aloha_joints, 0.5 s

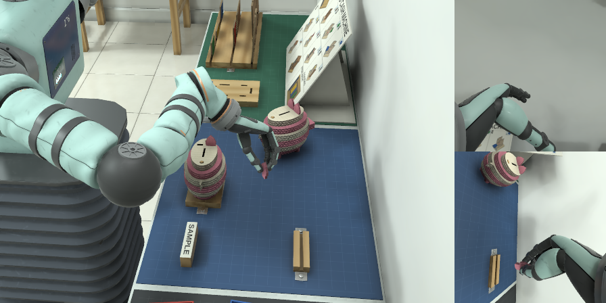R joints 75 49 -74 119 63 -102 78, 501 -123 180, 29 -45 -85, 85 53 1, 2, tips 13 32 105, 18 48 105, 3 46 105. L joints 17 90 23 112 121 -54 77, 459 308 516, 29 -85 -44, -96 -25 -17, 81, tips 13 10 103, 18 -89 104, 3 -89 105. Torso joints 282. Base. Camera 520 -980 877, -8 79 -61, 100 9 -2
[0.301, 1.564, 0.397, 1.954, 2.116, -0.936, 1.352, 1.00, 0.013, 0.010, 0.103, 0.018, -0.089, 0.104, 0.003, -0.089, 0.105, 1.306, 0.864, -1.294, 2.072, 1.097, -1.782, 1.363, 0.02, 0.013, 0.032, 0.105, 0.018, 0.048, 0.105, 0.003, 0.046, 0.105, 0.282, 0.000, 0.000, 0.000]

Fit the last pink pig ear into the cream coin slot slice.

[0.301, 1.564, 0.396, 1.954, 2.115, -0.936, 1.352, 1.00, 0.013, 0.010, 0.103, 0.018, -0.089, 0.104, 0.003, -0.089, 0.105, 1.313, 0.872, -1.285, 2.267, 1.053, -1.632, 1.133, 0.00, 0.013, 0.038, 0.103, 0.018, 0.045, 0.104, 0.003, 0.044, 0.105, 0.282, 0.000, 0.000, 0.000]
